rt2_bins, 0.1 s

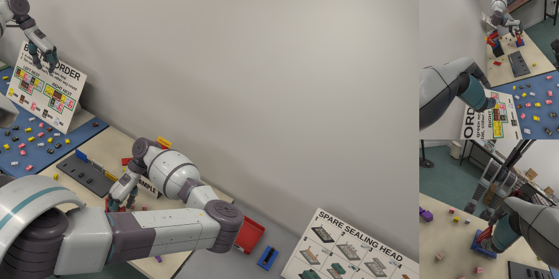R 460 -56 92, -3 2 -100, -98 17 4, 25, tips 22 26 153, 22 90 154, 9 54 92. L 674 564 328, -1 0 -100, -26 96 0, 16, tips 22 -32 153, 23 -84 154, 9 -54 93. Base. Camera -224 -643 1274, 69 30 -66, 53 -83 17

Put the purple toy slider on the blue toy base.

0 128 128 130 128 128 128 201 128 128 128 128 128 128 128 128 128 128 128 128 128 128 128 219 128 128 128 128 128 128 128 128 128 128 128 128
